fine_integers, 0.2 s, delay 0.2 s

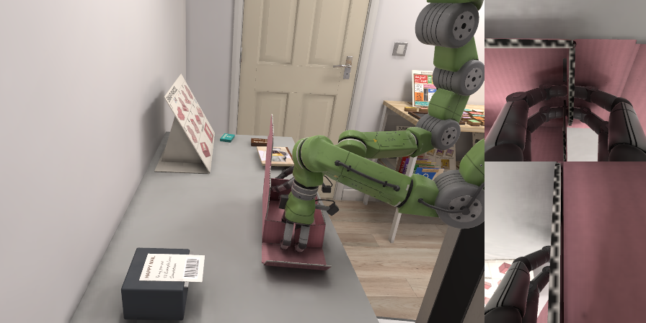R 480 -112 35, 77 0 -63, -1 100 -1, 4, tips 19 -9 145, 18 11 143, -18 10 146, -18 -9 145. L 457 111 0, 11 0 -99, 1 100 0, 0, tips 18 11 129, 18 -4 129, -18 -7 130, -18 8 130. Base. Camera 563 853 543, 3 -92 -40, -100 -6 6
48030,-11178,3506,-210,22586,-48,443,1875,-901,14455,1842,1142,14292,-1842,1038,14597,-1842,-922,14479,45660,11147,45,213,30360,-53,0,1788,1108,12852,1842,-381,12857,-1842,-707,12988,-1842,766,13030,0,0,0

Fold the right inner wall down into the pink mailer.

48119,-11297,1206,-86,22126,-146,0,1866,185,13914,1842,244,13896,-1842,-919,13568,-1842,891,13586,45368,11118,-913,301,30410,-81,0,1796,274,12492,1842,974,12127,-1842,534,12212,-1842,-630,12155,0,3,1
